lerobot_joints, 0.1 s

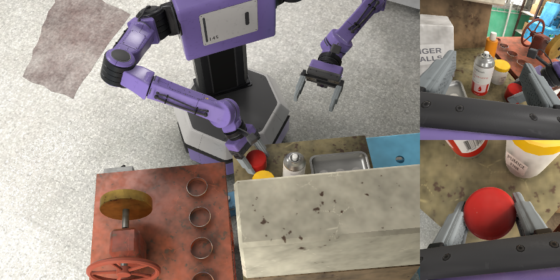R joints 117 34 57 103 76 46 25, 588 -62 26, 46 32 -83, 57 -82 0, 65. L joints 102 73 84 128 28 19 59, 555 124 220, 76 -65 -9, -65 -76 0, 94. Torso joints 488. Camera 1352 -295 1462, -53 7 -85, 28 96 -10
{"right_j1.pos": 116.9, "right_j2.pos": 33.9, "right_j3.pos": 57.3, "right_j4.pos": 102.7, "right_j5.pos": 76.0, "right_j6.pos": 46.3, "right_j7.pos": 24.9, "right_grip.pos": 69, "left_j1.pos": 101.8, "left_j2.pos": 72.9, "left_j3.pos": 84.0, "left_j4.pos": 127.9, "left_j5.pos": 27.6, "left_j6.pos": 18.7, "left_j7.pos": 59.5, "left_grip.pos": 100, "t1.pos": 488.3}

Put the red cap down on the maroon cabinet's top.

{"right_j1.pos": 116.8, "right_j2.pos": 33.8, "right_j3.pos": 57.3, "right_j4.pos": 102.7, "right_j5.pos": 75.9, "right_j6.pos": 46.2, "right_j7.pos": 25.0, "right_grip.pos": 91, "left_j1.pos": 101.8, "left_j2.pos": 72.8, "left_j3.pos": 84.0, "left_j4.pos": 127.8, "left_j5.pos": 27.6, "left_j6.pos": 18.7, "left_j7.pos": 59.5, "left_grip.pos": 100, "t1.pos": 488.2}
